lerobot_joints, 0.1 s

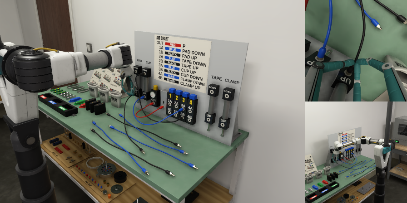R joints 89 -5 -103 61 83 -73 -23, 705 140 131, 23 1 -97, -2 100 0, 1, tips 0 -11 199, 7 1 201, 2 2 198. Torso joints 490. Base. Camera -223 -933 668, 67 63 -38, 69 -72 1
{"j1.pos": 89.2, "j2.pos": -4.8, "j3.pos": -102.7, "j4.pos": 60.7, "j5.pos": 82.8, "j6.pos": -73.0, "j7.pos": -22.9, "grip.pos": 1, "thumb_x.pos": 0.0, "thumb_y.pos": -11.1, "thumb_z.pos": 199.3, "index_x.pos": 7.2, "index_y.pos": 1.3, "index_z.pos": 200.7, "middle_x.pos": 2.4, "middle_y.pos": 1.7, "middle_z.pos": 197.7, "t1.pos": 490.1, "forward.pos": 0.0, "left.pos": 0.0, "turn_left.pos": 0.0}

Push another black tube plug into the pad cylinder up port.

{"j1.pos": 89.4, "j2.pos": -3.7, "j3.pos": -102.9, "j4.pos": 63.2, "j5.pos": 81.7, "j6.pos": -72.6, "j7.pos": -21.2, "grip.pos": 45, "thumb_x.pos": 0.0, "thumb_y.pos": 31.0, "thumb_z.pos": 177.5, "index_x.pos": -45.2, "index_y.pos": -26.0, "index_z.pos": 163.4, "middle_x.pos": 45.5, "middle_y.pos": -26.3, "middle_z.pos": 164.6, "t1.pos": 490.1, "forward.pos": 0.2, "left.pos": 0.0, "turn_left.pos": 0.0}
